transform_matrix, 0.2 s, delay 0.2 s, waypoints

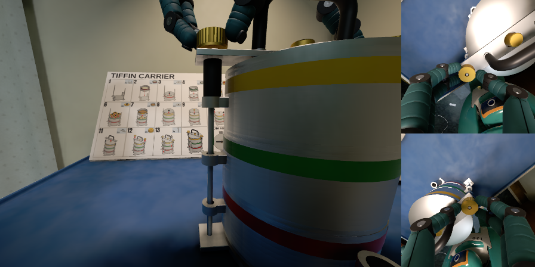R 392 -101 221, 1 1 -100, -33 -94 -1, 21, tips 0 -19 146, 12 19 147, -12 18 147. L 329 55 221, 2 0 -100, -33 -94 -1, 23, tips 0 21 145, 12 -19 146, -12 -19 147. Base. Head 16 11. Camera 190 26 154, 94 28 -18, 28 -96 0
right matrix: 0.945 -0.328 0.009 0.392 -0.328 -0.944 0.011 -0.101 0.005 -0.013 -1.000 0.221; gripper: 0.021; thumb: 0.000 -0.019 0.146; index: 0.012 0.019 0.147; middle: -0.012 0.018 0.147
left matrix: 0.944 -0.330 0.017 0.329 -0.330 -0.944 0.005 0.055 0.014 -0.010 -1.000 0.221; gripper: 0.023; thumb: 0.000 0.021 0.145; index: 0.012 -0.019 0.146; middle: -0.012 -0.019 0.147
base: 0.000 0.000 0.000
head: 0.287 0.183

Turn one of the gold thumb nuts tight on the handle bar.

right matrix: 0.811 -0.585 0.008 0.392 -0.585 -0.811 0.009 -0.101 0.001 -0.012 -1.000 0.221; gripper: 0.004; thumb: 0.000 -0.011 0.142; index: 0.012 0.013 0.145; middle: -0.012 0.011 0.144
left matrix: 0.807 -0.590 0.016 0.329 -0.590 -0.807 0.006 0.055 0.009 -0.014 -1.000 0.220; gripper: 0.003; thumb: 0.000 0.007 0.140; index: 0.012 -0.009 0.143; middle: -0.012 -0.008 0.143
